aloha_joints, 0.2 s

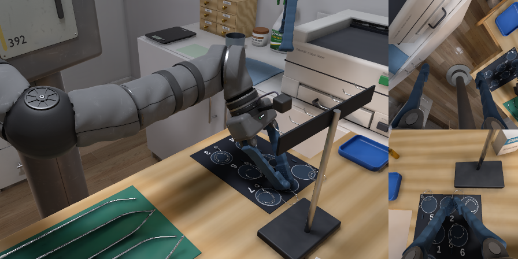R joints 71 -5 -87 76 68 -102 118, 609 147 17, 58 0 -82, -5 -100 -3, 0. L joints 89 78 -73 106 143 -133 104, 444 465 190, 0 0 -100, 44 -90 0, 124. Camera 786 -373 477, -51 67 -54, 80 60 -1
[1.547, 1.354, -1.276, 1.850, 2.492, -2.319, 1.809, 1.00, 1.247, -0.091, -1.517, 1.327, 1.185, -1.784, 2.052, 0.00]

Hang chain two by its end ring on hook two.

[1.546, 1.353, -1.275, 1.848, 2.491, -2.318, 1.807, 1.00, 1.248, -0.094, -1.516, 1.327, 1.190, -1.785, 2.052, 0.00]
